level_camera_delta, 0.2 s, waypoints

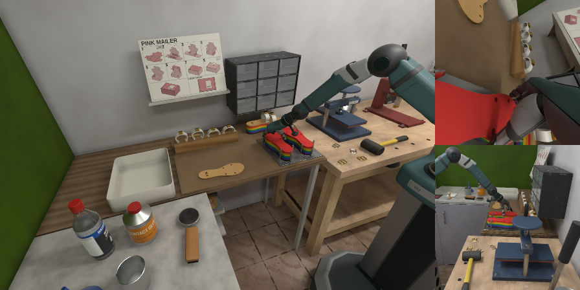R 277 605 995, 15 91 39, -94 0 35, 71, tips 15 -11 123, 15 105 124, 6 44 74. Base. Camera 1581, -3 54 84, 100 6 0

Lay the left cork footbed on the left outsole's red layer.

R499483496500500500501t500499500i501501500m500500500 B500500500
